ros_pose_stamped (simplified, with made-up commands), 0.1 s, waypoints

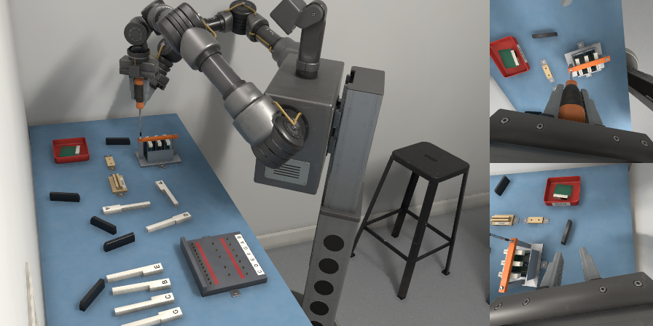R 638 -199 145, 36 46 -81, 78 -62 -1, 30. L 566 -41 237, 0 0 -100, -100 -10 0, 29. Base. Camera -78 1337 892, 17 -85 -50, -96 -25 9
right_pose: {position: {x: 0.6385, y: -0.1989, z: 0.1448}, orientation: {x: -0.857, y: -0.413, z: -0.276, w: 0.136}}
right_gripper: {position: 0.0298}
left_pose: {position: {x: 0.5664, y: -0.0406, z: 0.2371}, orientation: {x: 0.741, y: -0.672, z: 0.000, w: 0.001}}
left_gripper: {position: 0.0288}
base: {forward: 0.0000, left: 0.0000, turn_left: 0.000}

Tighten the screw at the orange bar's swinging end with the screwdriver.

right_pose: {position: {x: 0.6382, y: -0.1987, z: 0.1450}, orientation: {x: -0.857, y: -0.414, z: -0.276, w: 0.136}}
left_pose: {position: {x: 0.5672, y: -0.0397, z: 0.2376}, orientation: {x: 0.843, y: -0.538, z: 0.000, w: 0.001}}
left_gripper: {position: 0.0002}
base: {forward: 0.0000, left: 0.0000, turn_left: -0.001}
